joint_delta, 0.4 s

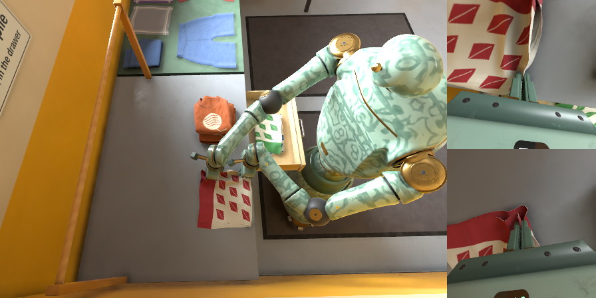R joints 72 -6 -59 34 66 -92 -99, 646 -55 825, 21 -5 -98, -31 -95 -1, 3. L joints 64 5 -77 80 74 -103 85, 507 -25 816, 24 -3 -97, -30 -95 -4, 4. Torso joints 312. Base. Camera 674 317 1896, -10 -40 -91, -96 27 -1

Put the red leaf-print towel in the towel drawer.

R485529502553502481518528 L499500500498499502498496 B500500500
